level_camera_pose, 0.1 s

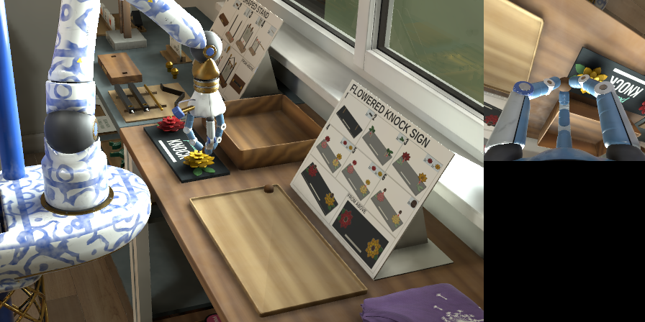R -71 828 1696, 1 100 -1, -26 1 97, 17, tips 0 -16 146, 15 8 146, -14 8 146. Base. Camera 930, 1 46 89, 100 -2 0
R482707674501600499474501597017t500500500i500500500m500500500 B500500500

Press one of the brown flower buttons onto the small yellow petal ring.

R479710685500600500474500596002t500514492i481490488m519490488
